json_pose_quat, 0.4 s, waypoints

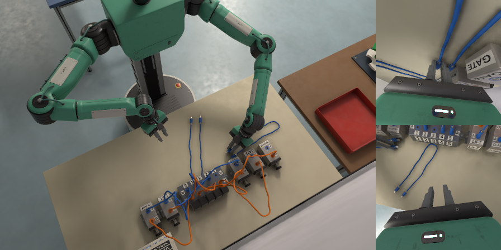R 555 -174 186, 38 14 -92, 35 -94 0, 24. L 712 120 16, 9 -54 -84, 99 16 0, 13. Base. Camera 1056 -305 1389, -37 20 -91, 47 88 -1
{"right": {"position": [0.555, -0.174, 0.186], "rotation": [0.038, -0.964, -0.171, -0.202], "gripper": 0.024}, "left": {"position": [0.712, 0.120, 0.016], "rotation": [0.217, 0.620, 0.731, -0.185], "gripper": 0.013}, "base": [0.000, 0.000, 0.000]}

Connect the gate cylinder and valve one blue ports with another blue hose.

{"left": {"position": [0.710, 0.119, 0.018], "rotation": [0.216, 0.620, 0.731, -0.185], "gripper": 0.000}}
